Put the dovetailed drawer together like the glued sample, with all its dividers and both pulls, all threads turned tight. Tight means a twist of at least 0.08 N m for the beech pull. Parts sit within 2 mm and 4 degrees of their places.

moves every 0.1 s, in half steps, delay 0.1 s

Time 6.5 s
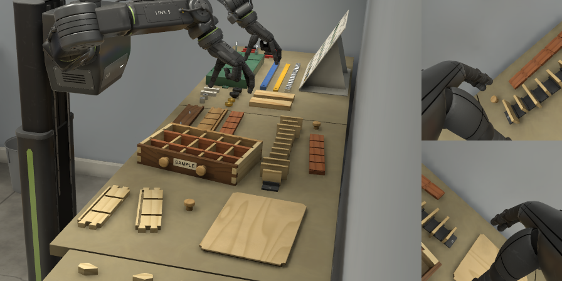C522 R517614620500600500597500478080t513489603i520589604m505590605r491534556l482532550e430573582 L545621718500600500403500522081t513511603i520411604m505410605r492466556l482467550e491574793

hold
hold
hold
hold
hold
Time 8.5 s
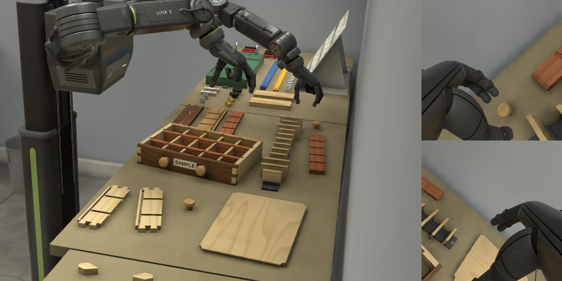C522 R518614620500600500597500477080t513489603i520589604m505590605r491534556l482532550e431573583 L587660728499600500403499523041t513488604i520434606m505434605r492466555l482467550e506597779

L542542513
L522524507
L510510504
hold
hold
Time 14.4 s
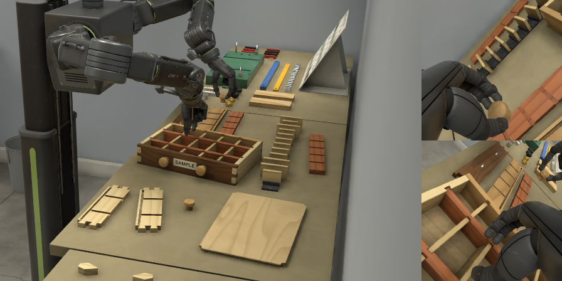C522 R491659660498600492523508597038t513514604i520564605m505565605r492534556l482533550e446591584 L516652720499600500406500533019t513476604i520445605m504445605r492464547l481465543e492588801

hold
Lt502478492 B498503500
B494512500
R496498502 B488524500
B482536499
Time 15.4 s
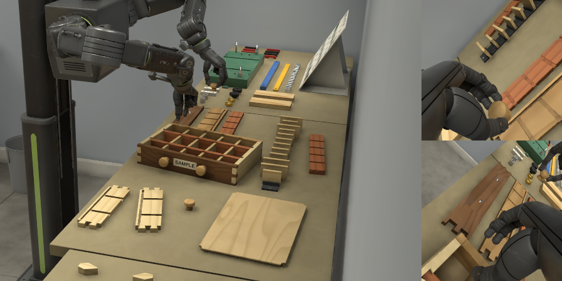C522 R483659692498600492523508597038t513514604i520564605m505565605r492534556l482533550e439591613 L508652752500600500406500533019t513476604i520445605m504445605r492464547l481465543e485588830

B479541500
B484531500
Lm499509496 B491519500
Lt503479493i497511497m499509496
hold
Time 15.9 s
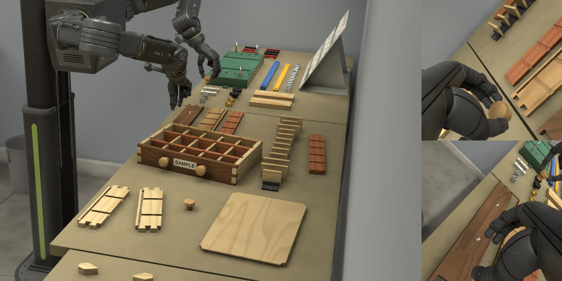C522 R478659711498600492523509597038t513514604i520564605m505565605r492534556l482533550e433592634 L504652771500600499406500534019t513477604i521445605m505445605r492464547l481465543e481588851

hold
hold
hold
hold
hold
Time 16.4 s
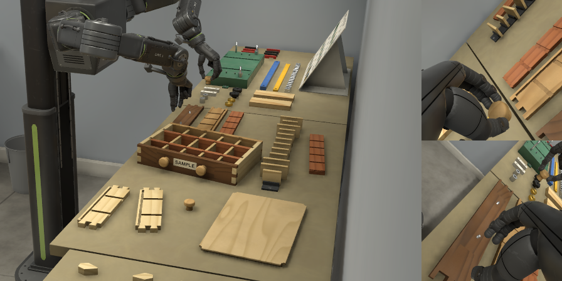C522 R479659710498600492523508597038t513514604i520564605m505565605r492534556l482533550e433591634 L504652770500600500406500534019t513477604i519445606m505445605r492464547l481465543e480588852

hold
R498512498 L494504490
R498526498 L486512484500498500500
R498548496 L475526469500496500500t501480493
R500564494 L465540453500492500500e550508429
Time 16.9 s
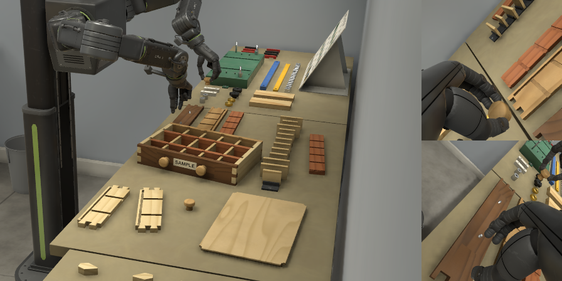C522 R479662710498600492523508597038t513514604i520564605m505565605r492534556l482533550e434592634 L503653768499600500406499533019t513477604i519445606m505445605r492464547l481465543e481588850

R500564494 L452554435500490500500e563498390
R500554496 L444562425500490498500e566484360
R498532496 L444560425500490498500e556478342
L448554433500490498500t502479492m500510496e542480349
R496504500 L461542449e525486379
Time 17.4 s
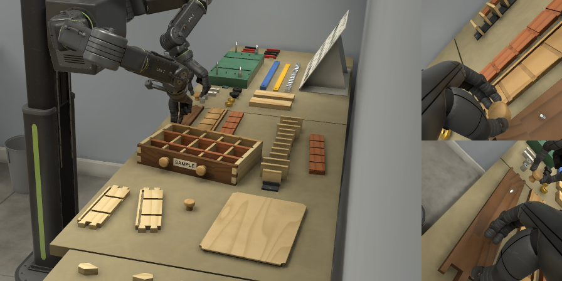C522 R479672709498600492523508597038t513514604i520564605m505565605r492534556l482533550e436597635 L494664755500600500404500527019t513477604i519445606m505445605r492464547l481465543e493587829

L471528465e512492412
L484516482500498500500e505496452
Lt502478492i499512496e501498478
Lt502477492i499513496
Lm500511495
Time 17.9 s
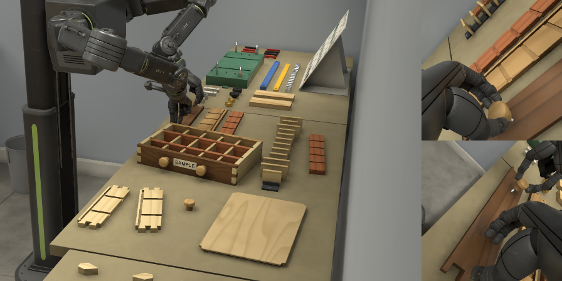C522 R479673709498600492523508597038t513514604i520564605m505565605r492534556l482533550e436598635 L490669749500600500403500524019t513476604i520445605m505445605r492464547l481465543e497585811

hold
Li498512496
hold
Lt502479492i498511496m499510496
L500500502
R500498504 Lt502479493
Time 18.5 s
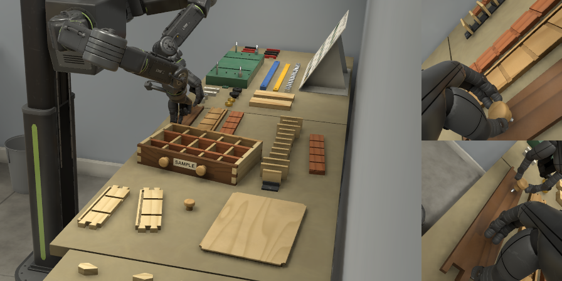C522 R479673709498600492523508597038t513514604i520564605m505565605r492534556l482533550e436598635 L490669749500600500403500524019t513477604i520446605m506445605r492464547l481465543e497585811

Lt503478492
L500500502t503476491i498512496m500511495
R498500502
hold
hold
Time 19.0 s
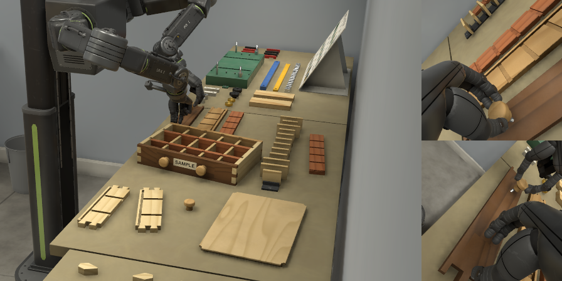C522 R479673709498600492523508597038t513514604i520564605m505565605r492534556l482533550e436598635 L490670749500600500403500524019t513477604i520445605m505445605r492464547l481465543e497585811

R498504502 L496500502e500494496
R498512502 L496502504498500500500e498490492
R498520500 L494502504e496484486
R496524500500500498500 L494502502e498484488
R498520500 Le498490490
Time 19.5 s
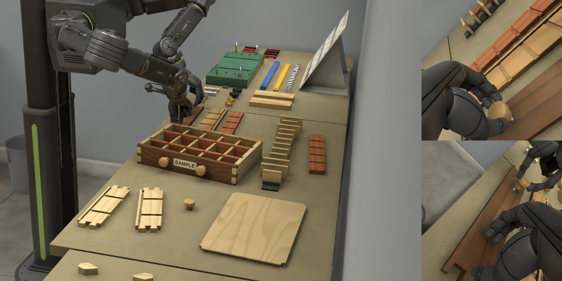C522 R479675709498600492523508597038t513514604i520564605m505565605r492534556l482533550e437598635 L490670749500600499403500524019t513477604i520445605m505445605r492464547l481465543e496584810

R498514500 L496500502
hold
R498512498
Ri500502501
hold
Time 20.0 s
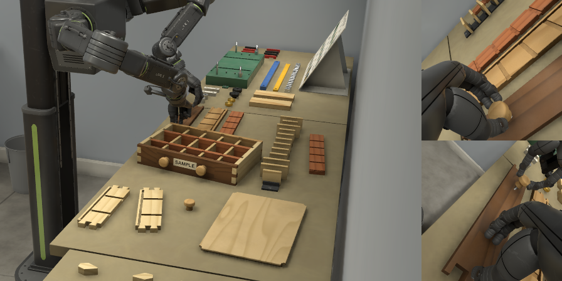C522 R479676709499600493524507597036t513514604i520563605m505563605r492534556l482533550e437599635 L489670750500600499403500524019t513477604i520445605m505445605r492464547l481465543e496582809

Rm500502501
Ri500503501
Rm501503501
L500500500
L500502500
Ri501504502m501503502 L500504500
L500506500500500498500
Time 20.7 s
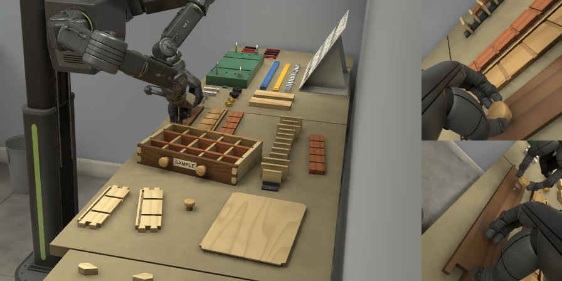C522 R479676709499600494524506597037t513514604i520563605m505564605r492534556l482533550e436600635 L489670749500600499403500524019t513477604i520445605m505445605r492464547l481465543e496583809

Rm500504502 L500508500
Ri500505501 L500508500t504477491
Rm500504501 L500508500
hold
Ri501506500
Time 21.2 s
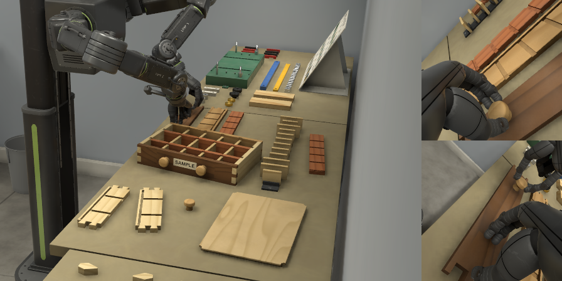C522 R479676709499600494524506597037t513514604i520563606m505564606r492534556l482533550e436599635 L489672749501600499403501524019t513477604i520446605m505445604r492464547l481465543e497584808

Lt504475491i498513496
Lm499512495
Rm500504501 Lt504474490
Ri501506501 Lt504475491
L498502502500522500500t504476491m500511495
Rm500505501 L498502504500564502500e492496570
Ri501507501 L496502504500604502500e483516622
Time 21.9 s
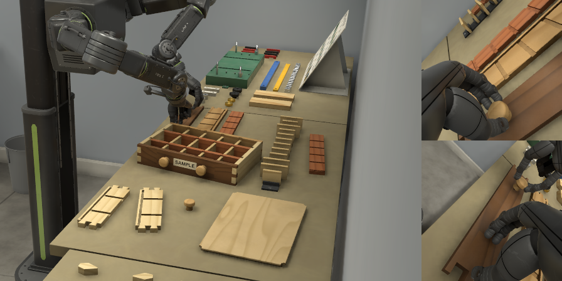C522 R479676709499600494524506597037t513514604i520564605m506564605r492534556l482533550e436600635 L489672749501600499404501526019t513477604i520446605m505445604r492464547l481465543e497584809

L496502506500628502500t503477492i497512496m500510496e474532651
L498504506500638500500e470530635
L498504508498640500500e470502585
Rm499504501 L500502506496624500500e481468527
L500502502494590500500t501478491i498517494m500513494
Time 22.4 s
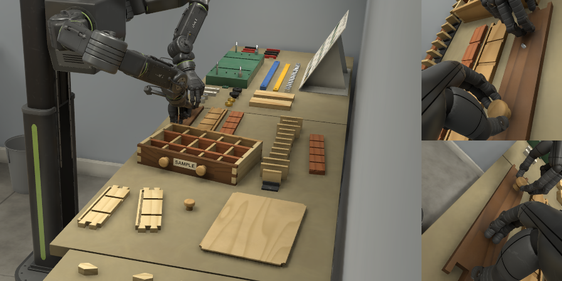C522 R479676709499600494524506597038t513514604i520564605m505565605r492534556l482533550e436599635 L489672750499600502454498589019t515475604i519443606m505444604r492464547l481465543e492586832

Rm499503501 L502502502494560500500t501476490i498518494m500515494
L502502502496544500500e501452454
Rm500502501 L504502504500536498500t502473489i499518494m500515494e501474470
L504502502500534498500t502473488
L502502502498534498500e505548530
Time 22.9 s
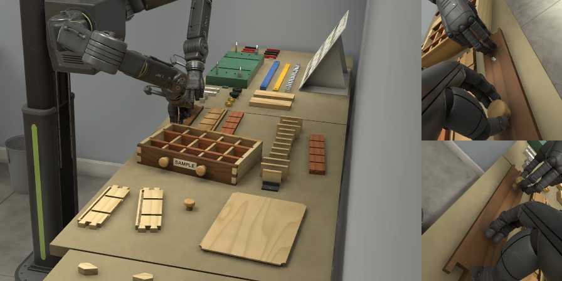C522 R479676709499600494523506597039t513514604i520564605m505566605r492534556l482533550e436600635 L489672750499600500501500600018t514475604i519444605m505444604r492464547l481465543e491577827

Ri500507500m500501501 L502502502498534500500t501474489
L502502502500550502500t501475490i497517494m500514494
Rm501501501 L502502502500582502500t501476490i497516494m500513494
Rm501501501 L504502502500612502500t500477491i497515495m499513495
L504502502498630502500t500478491m499512495
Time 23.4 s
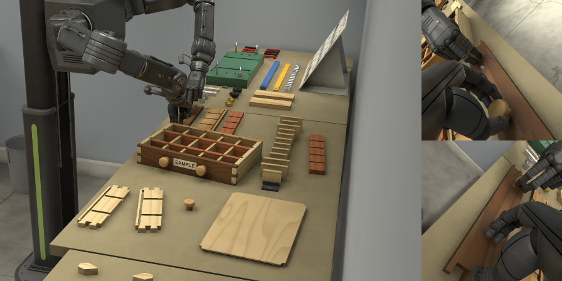C522 R479676709499600494524506597038t513514604i520564605m505566605r492534556l482533550e436599635 L490672750500600501532499595018t514475604i521444605m506444604r492464547l481465543e492590834

Rm501500501 L502502502498638502500t500479492e528558427
L502502500498640504500e529524399
Ri501505501 L500502498498640502500t501478491e527492381
L498502496500640502500e520460359
L498502498500620502500e510448370
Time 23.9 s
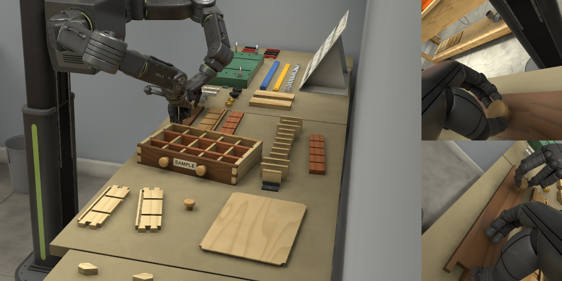C522 R479676709499600494523506597039t513514604i520566605m506565605r492534556l482533550e436600635 L490672750500600500595500530019t513475604i520444605m506444604r492464547l481465543e497601820

Ri501504501 L498500498502580502500t502475490i497515495m499513494
Rm500501501 Lt503473489m499513494
Ri500503501 Li498516495
Lm500514494
Lt502473489
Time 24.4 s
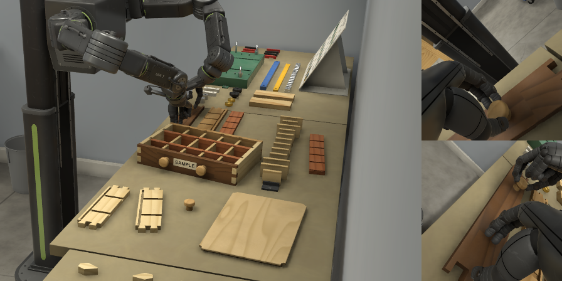C522 R479676709499600494523506597038t513514604i520566605m506564605r492534556l482533550e436599635 L490672750499600501597501477019t514476604i519445605m505445604r492464547l481465543e499594804

Ri501503501 Lt501478492i497513496m500511496
L498502502498496500500t500491498i498505499m499504499
Rm499502501 L498502502496484498500t500501500i500499500m499500500
Ri500502501 L498502502498450498500i500499500m499499500e497494542
L500502502498412498500t500501500i500498500m500498500
